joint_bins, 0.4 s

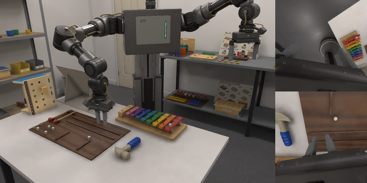R joints 86 42 -117 94 -60 -5 -7, 507 -341 105, 0 0 -100, -52 -85 0, 27. L joints 129 38 -130 97 -72 28 143, 536 353 401, 0 0 -100, 0 -100 0, 110. Torso joints 816. Base. Camera 1507 -284 643, -93 12 -36, 14 99 -3

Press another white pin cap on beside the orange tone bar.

113 138 116 101 152 134 88 62 127 129 128 129 129 127 128 255 131 128 128 128
